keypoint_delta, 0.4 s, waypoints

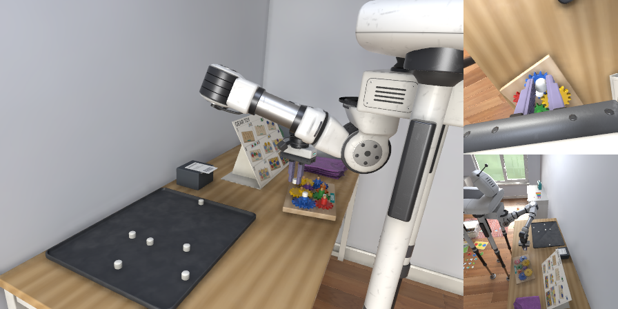R 241 421 1020, 0 100 -1, -78 0 63, 19. Base. Camera 553, 2 32 95, 100 -5 0

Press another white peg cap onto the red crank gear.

R601518523485500512515500489 B499500500
